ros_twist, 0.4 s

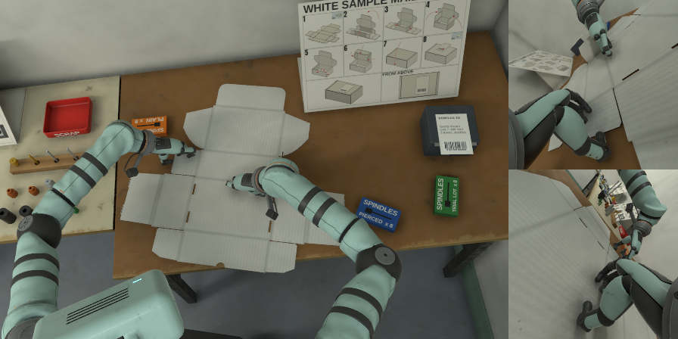R 562 -39 0, 15 0 -99, 18 98 3, 24, tips 12 14 90, 13 65 90, 5 37 62. L 634 157 1, 4 -10 -99, -37 92 -11, 25, tips 13 -14 90, 13 -65 91, 5 -36 62. Base. Camera 80 -235 1189, 41 14 -90, 14 -99 -9

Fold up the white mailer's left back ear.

right_twist: {linear: {x: 0.002, y: 0.000, z: -0.001}, angular: {x: 0.00, y: 0.00, z: 0.00}}
right_gripper: {position: 0.026}
right_thumb: {thumb_x: 0.000, thumb_y: -0.003, thumb_z: 0.002}
right_index: {index_x: 0.000, index_y: 0.000, index_z: 0.000}
right_middle: {middle_x: 0.000, middle_y: 0.000, middle_z: 0.000}
left_twist: {linear: {x: 0.001, y: -0.016, z: 0.002}, angular: {x: -0.14, y: -0.04, z: 0.00}}
left_gripper: {position: 0.025}
left_thumb: {thumb_x: 0.000, thumb_y: 0.000, thumb_z: 0.000}
left_index: {index_x: 0.000, index_y: 0.000, index_z: 0.000}
left_middle: {middle_x: 0.000, middle_y: 0.000, middle_z: 0.000}
cmd_vel: {linear: {x: 0.000, y: 0.000}, angular: {z: 0.000}}
